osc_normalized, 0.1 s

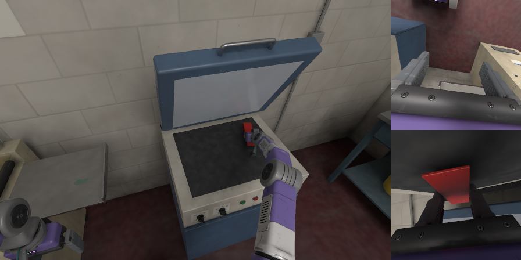R 693 -551 35, 75 -25 -61, 31 95 -1, 47. L 287 283 228, 0 0 -100, 0 100 0, 94. Camera 49 -25 812, 69 -21 -69, -29 -96 0

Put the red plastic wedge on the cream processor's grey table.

[-0.002, 0.024, 0.122, 0.009, -0.002, 0.008, 0.20, 0.000, 0.000, 0.000, 0.000, 0.000, 0.000, -1.00]
